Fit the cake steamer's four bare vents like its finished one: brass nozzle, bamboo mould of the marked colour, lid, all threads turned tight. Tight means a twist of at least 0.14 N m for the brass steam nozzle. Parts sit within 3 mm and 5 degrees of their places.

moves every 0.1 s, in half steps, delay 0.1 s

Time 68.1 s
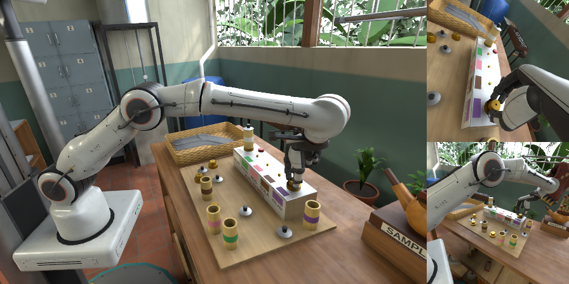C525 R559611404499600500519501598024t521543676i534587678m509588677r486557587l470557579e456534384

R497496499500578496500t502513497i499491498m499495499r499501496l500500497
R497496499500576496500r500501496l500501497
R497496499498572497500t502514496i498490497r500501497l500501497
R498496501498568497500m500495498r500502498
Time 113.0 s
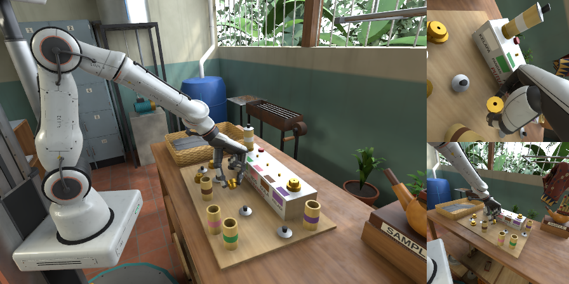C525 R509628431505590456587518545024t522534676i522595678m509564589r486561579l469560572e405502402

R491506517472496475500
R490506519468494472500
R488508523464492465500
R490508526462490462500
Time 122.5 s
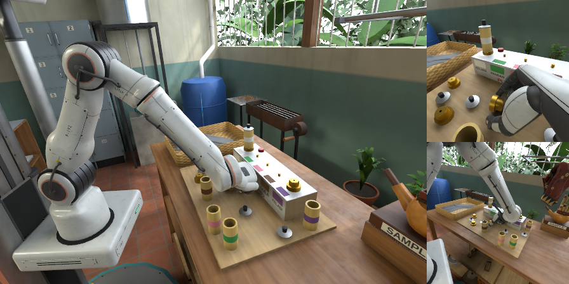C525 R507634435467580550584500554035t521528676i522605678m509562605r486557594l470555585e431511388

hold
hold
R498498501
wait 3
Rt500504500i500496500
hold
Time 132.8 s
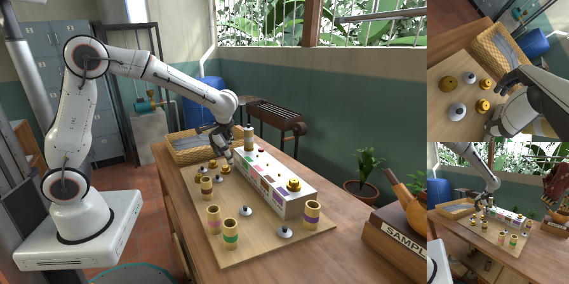C525 R505620468522598501462507592073t521519677i534611678m509614678r486557594l470556585e422508406

R502502499495478519500t500502500m500496500
R502502499495478516500t500499500i500499500m500499500
R501500502497482515500t500506500i500497500m500498500r500501498l500500498
R500500500500486512500t500501500i500499500r500500499l500499500
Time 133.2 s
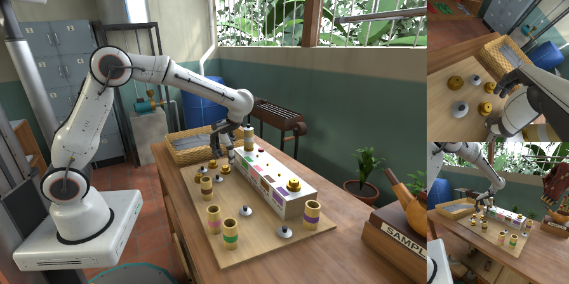C525 R505621468508600500445504584065t521522677i534608678m509609678r486557594l470556585e433515410

R500500500500490509500t500506500i500497500m500496500r500500498l500500499
R499500498498494505500t500499500i500501500m500499500r500500501l500500501
Rm500501500
Rt500498500i500502500
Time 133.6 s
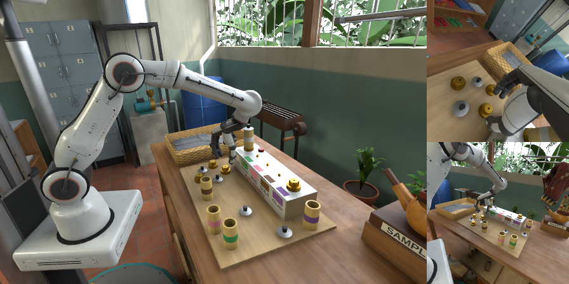C525 R505621468501600500439501579058t522527677i534606678m509607678r486557593l469555584e439519412

hold
hold
R499504498t500506500i500495500m500495500
R499514498
R498526501501498502500m500495500
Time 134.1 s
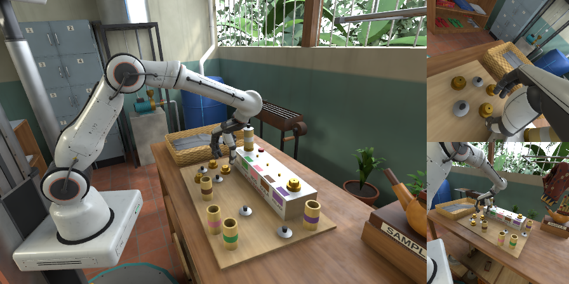C525 R505622468501600500438501579057t521527677i534605678m509606678r486557594l469556585e439520412

R498534501t500505500i500496500m500495500
R497534499t500504500i500496500m500495500
R498526497t500504500i500496500m500495500
R496518498t500505500i500496500m500495500
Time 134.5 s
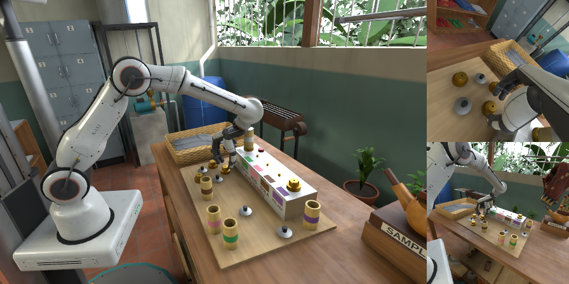C525 R505629469500600500438500578047t522533677i534601678m509600678r486557594l469556585e442522413

R499514498t500505500i500496500m500495500
Rt500505500i500496500m500495500
Rt500505500i500496500m500495500
Rt500505500i500496500m500495500
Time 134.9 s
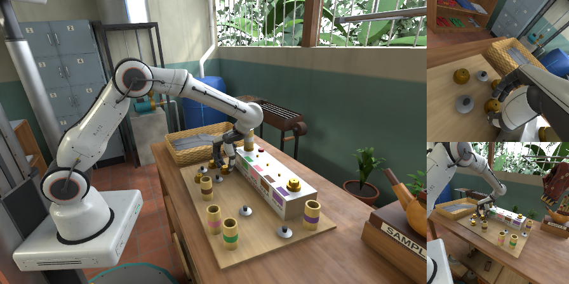C525 R505633469500600500438500578036t522538677i534596678m509594678r486557594l469556585e443523414

Rt500505500i500496500m500495500
Rt499505500i500496500m500495500
Rt499500499i500496500m500495500
Ri500495500m500500499
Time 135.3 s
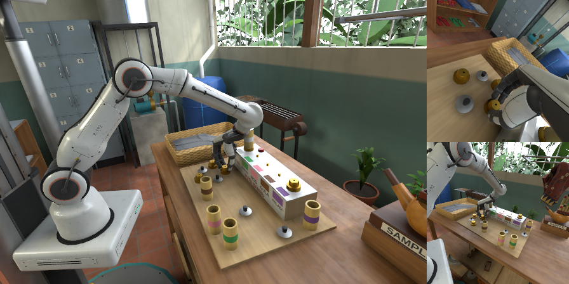C525 R505632469500600500438500578026t522542677i534591678m509589678r486557594l469556585e443523414

Ri500495500m500501499
Rt500501500i500498500
Rt501507499m500496499r500500499l501500499
Rt502512498i499497499m500493499r500500496l501501496
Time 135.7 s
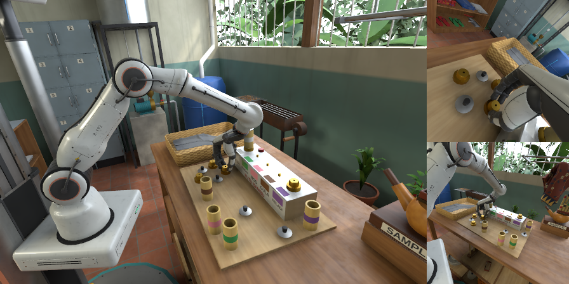C525 R505632469500600500438500578026t521540677i534587678m509589677r486557594l469556585e443523414

Rt501508498i499498499m500495499
Rt501509498i499497499r500500496l501501496
Rt500510497i499496498m500496498r500500496l501501497
R497496499t500511497r500500496l501501497
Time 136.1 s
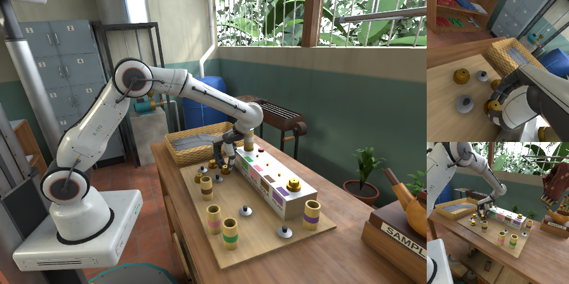C525 R505632469500600500438500578024t522542677i533587678m509586678r486557590l470557581e443523414

R497482499m500495498r500501496l500501497
R497462499i500495499r500501496l500501497
R499434498t501512497i499494499m499494498r500501496l500501497
R501414497t501514496i499493498m499493497r500501496l500501497
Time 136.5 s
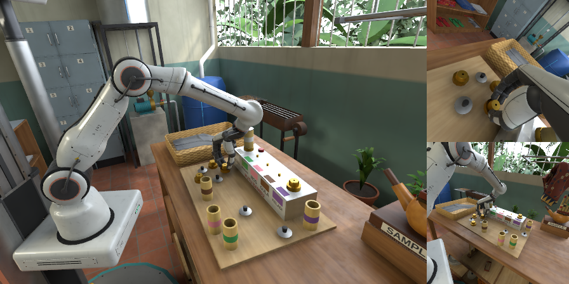C525 R505629469500600500438500578023t522543676i533588678m509587677r486558585l470558576e441522413

R514398488500502500500l500501497
R530392476r499501497
R559414458501504502500r499502498
R584448441
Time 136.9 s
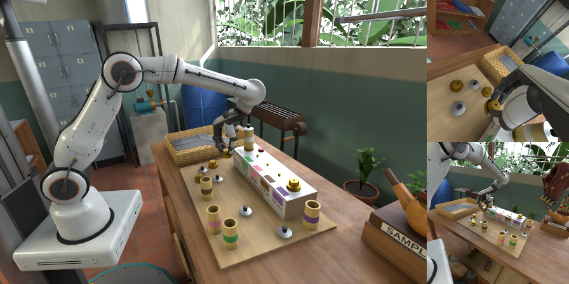C525 R510606466501600501438500579023t522543676i534587678m509587677r486559580l469559573e440519410

R598482433498504501500
R598498433498506501500
R586506437
R578508442499504498500
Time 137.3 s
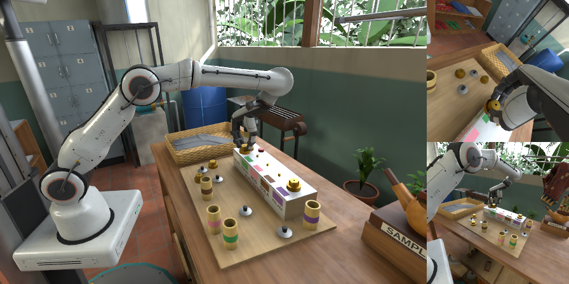C525 R528602454499600501441499581023t522543676i534587678m509587677r486560580l469559573e452530407

R564506455
R552506462499502498500
R534504474
R521502484
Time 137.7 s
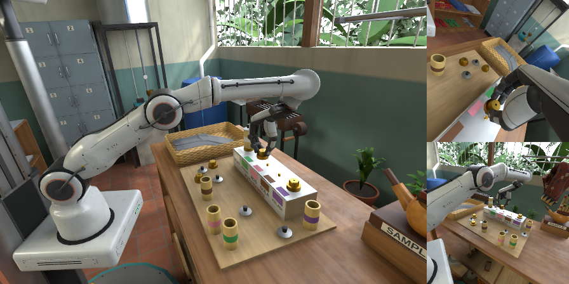C525 R543603444499600501442499582023t522543676i534587678m509587677r486560580l469559573e464547404

R508498493
hold
hold
hold
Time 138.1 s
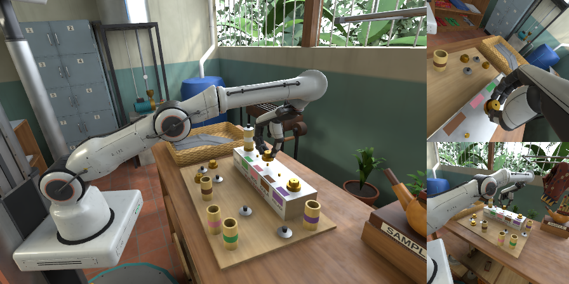C525 R546604442500600501443499582023t522543676i534587678m509587677r486560580l469559573e468553404

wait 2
R496498498
hold
R496498498
Rt500514497r500501499
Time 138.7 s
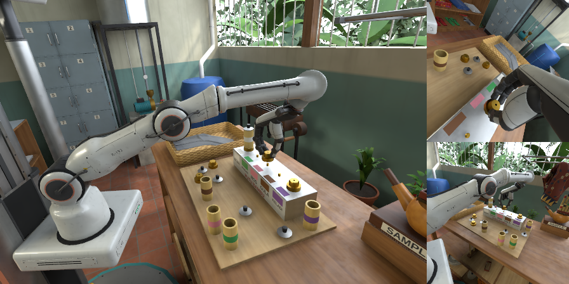C525 R546604442500600500443499582023t522543676i534587678m509587677r486560580l469559573e468553404

hold
hold
R497504499
R497510499
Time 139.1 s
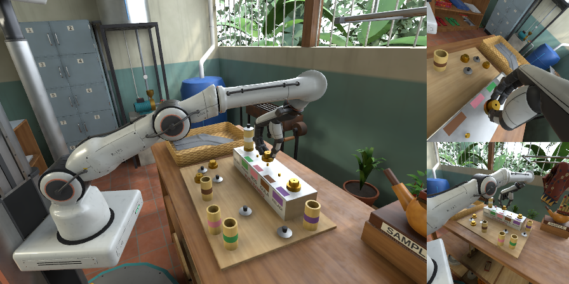C525 R546604442500600500443499582023t521543677i533587678m509587677r486561579l469559572e467553404

R499518498
R498520497
R496518498
R497510499500502500500
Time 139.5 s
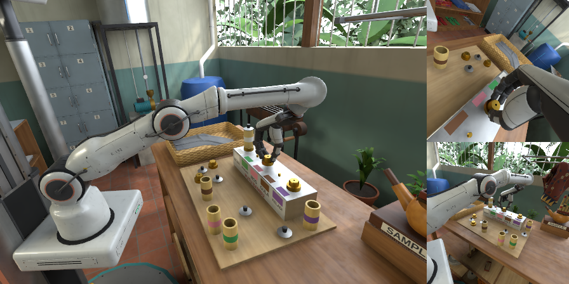C525 R546609442499600500443499582023t521543677i533587678m509587677r486561579l469559572e467552404

R497504499500512500500
R498500497502522499500
R498498497501536497500
R499498498499548498500
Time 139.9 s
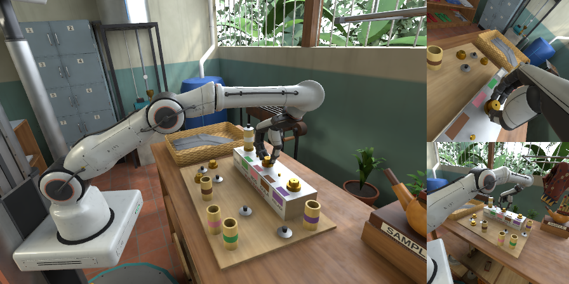C525 R546610442499600500453499588022t520543677i534587678m509587677r486561579l469559572e465547402

R498498497502558499500
R498498497502564499500
R499498498501572497500
R499498498500580496500
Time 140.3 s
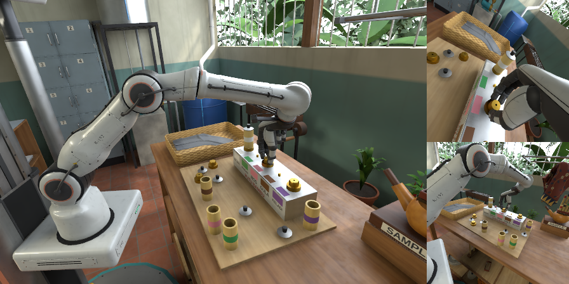C525 R546610442498600500496500600022t520543677i534587678m509587677r486561579l469559572e454530399

R498496497500584496500
R498496497501584497500
R497496499500576496500
R497496499500566496500
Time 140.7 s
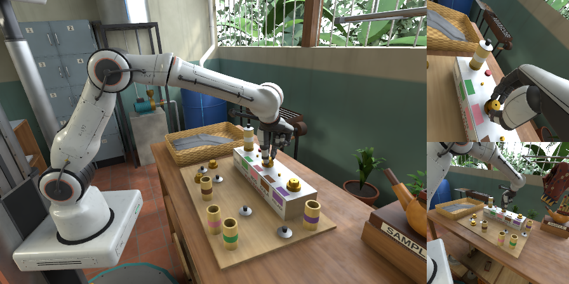C525 R546610442498600500554501584022t520543677i534587678m509587677r486561579l469559572e437516398

R497496499500560496500
R499496498500552496500
R499498498499546498500
R499498498497542499500
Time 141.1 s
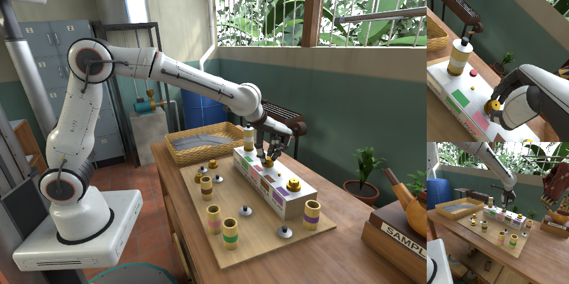C525 R546610442500600501584500554022t520543677i534587678m509587677r486561579l469559572e426509400

R497496499497540499500
R497496499499538498500
R497498499499538498500
R497496499499538498500t503514496m500492497
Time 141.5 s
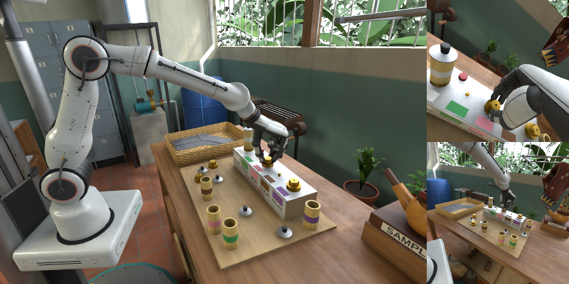C525 R546610442500600501597500526022t520543677i534587678m509587677r486561579l469559572e422508402

R497496499497540499500
R497498499498544501500
R497498499500550500500
R498496501500562500500
